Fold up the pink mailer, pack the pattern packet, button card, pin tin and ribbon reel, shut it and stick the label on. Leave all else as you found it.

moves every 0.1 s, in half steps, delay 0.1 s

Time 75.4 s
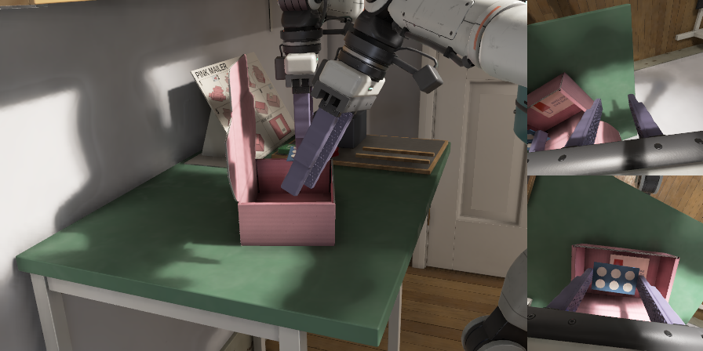C520 R515574479501600500488500401084e558517539 L509568425454589503459482411050e567520353

R488596476
R496598494
R500576502
R500550502500500502513
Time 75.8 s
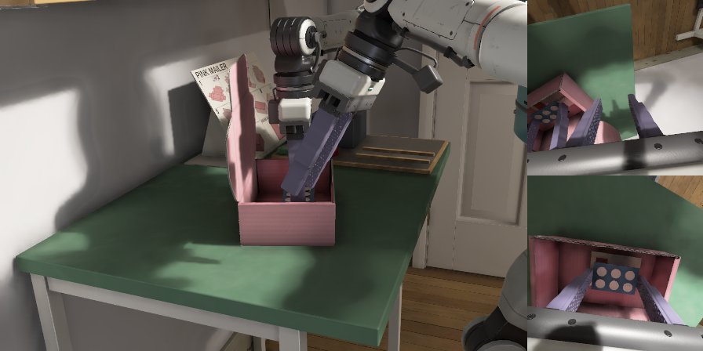C520 R512593471501600499489499401084e558525531 L509568425454589503459482411050e567520353

R500524502
R500508500500500500500
hold
hold
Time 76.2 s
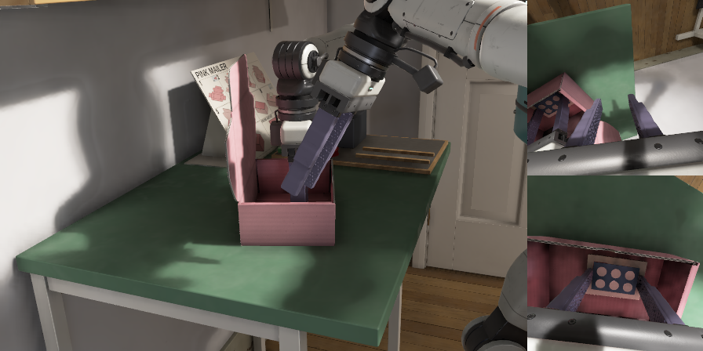C520 R512599471500600499489499401087e559528531 L509568425454589504459482411050e567520353

hold
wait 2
R502452500
R504406502
R504390512
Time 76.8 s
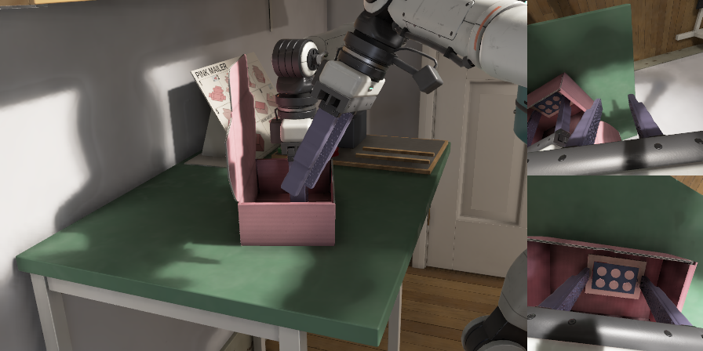C520 R512596471500600499489499401097e558526531 L509568425454589503459482411050e567520353

R506402528500502500495
R506432562500506502500
R505464592502508504491
R503486608502510506500
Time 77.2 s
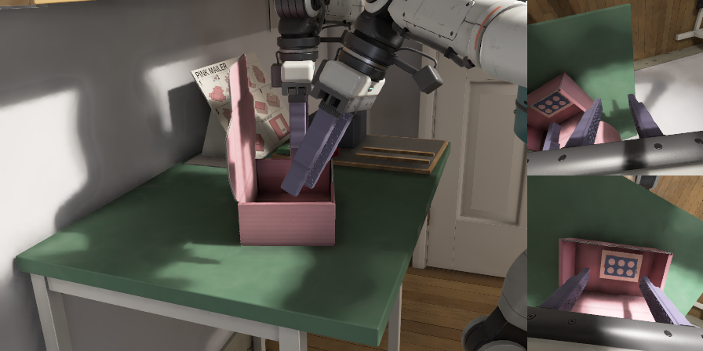C520 R513575478498600499487499401092e558516540 L509568425454589504459482411050e567520353

R503494612502510506496
R503498612502510506500
R503498610502510506495
R503498610502510506500
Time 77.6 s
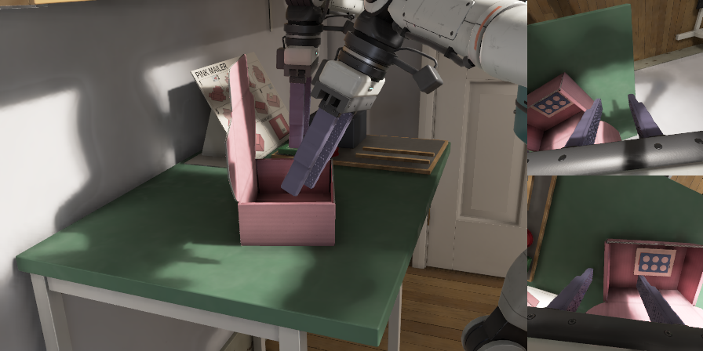C520 R514573502493600500480499402084e565516561 L509568425454589504459482411050e567520353

R505496612502508506496
R505496612502508506500
R503496610502510506496
R503498610504510506500
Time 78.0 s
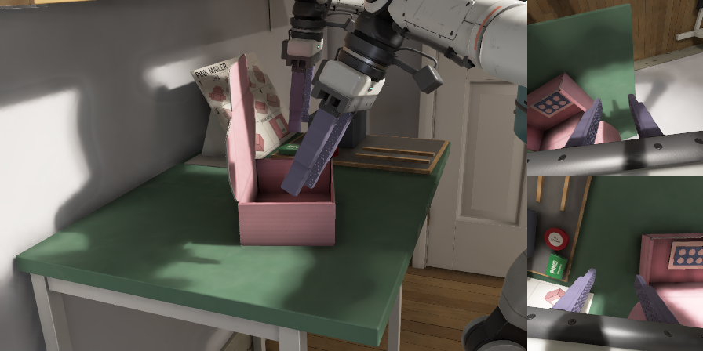C520 R515572527487599502474498404075e577516578 L509568425454589504459482411050e567520353

R503500608504512506497
R505502596506518512500
R505504582508526518497
R508512568510530520500
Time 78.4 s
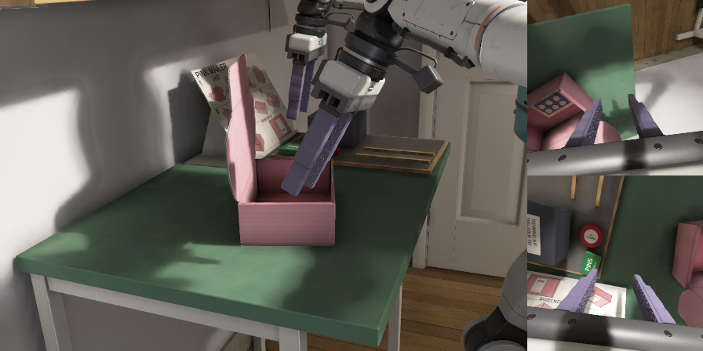C520 R516572550481598506464499407068e589515589 L509568425454589504459482411050e567520353

R506526556510528520500
R504554540508516512500
R504574524502506504500
R502562512500502500500
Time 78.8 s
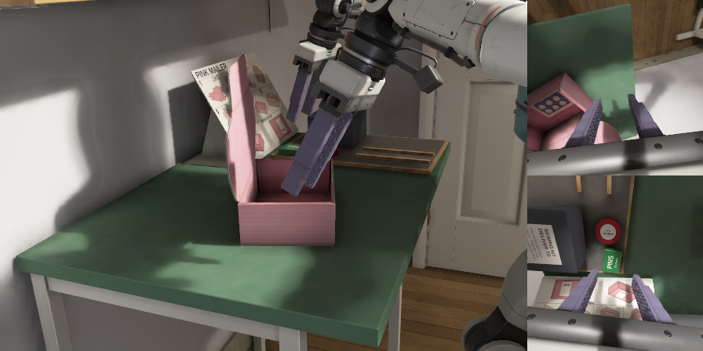C520 R517578562471594517448499415065e598518594 L509568425454589504459482411050e567520353

R500536502
R500514498
R500504500
hold
